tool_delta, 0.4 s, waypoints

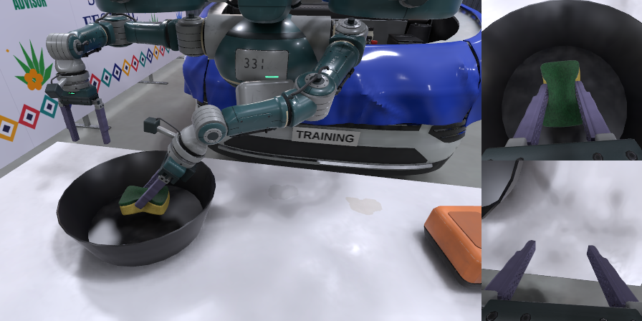R -402 361 686, -1 100 -4, -99 0 16, 80. L -210 402 494, -67 75 1, 2 0 100, 39. Camera 1221, 0 53 85, 100 0 0

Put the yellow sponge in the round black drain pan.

R500500500500500500500 L481498532501500499499
